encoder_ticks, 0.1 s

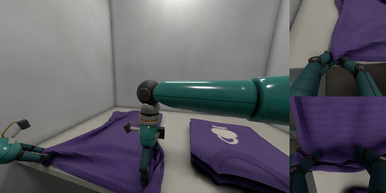R joints 75 19 -65 75 67 -90 76, 471 19 21, 0 0 -100, 99 -16 0, 86, tips 0 -52 146, 12 51 147, -12 51 147. L joints 4 39 9 113 -132 64 -98, 464 378 28, 66 -20 -72, -28 -96 1, 0, tips 0 5 146, 12 -4 148, -12 -6 147. Torso joints 480. Base. Head 5 10. Camera 201 8 292, 98 9 -17, 9 -100 0
2902,2268,1314,2905,2809,1026,2915,86,0,-52,146,12,51,147,-12,51,147,2088,2497,2153,3331,547,2779,935,0,0,5,146,12,-4,148,-12,-6,147,480,0,0,2048,2105,2162

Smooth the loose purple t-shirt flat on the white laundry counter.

2897,2279,1315,2917,2809,1024,2916,87,0,-52,146,12,52,147,-12,51,147,2088,2497,2153,3331,547,2779,935,0,0,-29,123,12,23,131,-12,20,132,480,0,0,2048,2106,2161
